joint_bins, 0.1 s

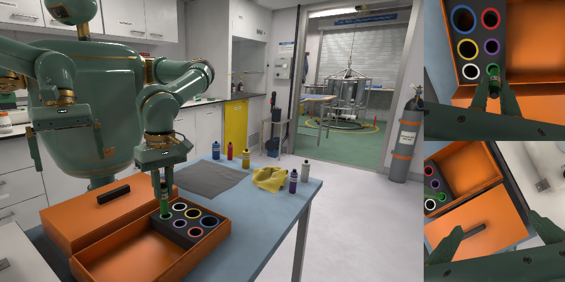R joints -59 147 62 125 103 -79 115, 428 -128 199, 33 0 -94, 0 -100 0, 110. L joints 95 10 -104 70 122 -91 86, 532 41 109, 0 0 -100, 0 -100 0, 19. Torso joints 388. Base. Camera 1013 -168 391, -77 57 -29, 59 80 0

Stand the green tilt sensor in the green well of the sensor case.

128 128 128 128 128 128 128 255 127 128 128 127 127 129 128 33 128 128 128 128
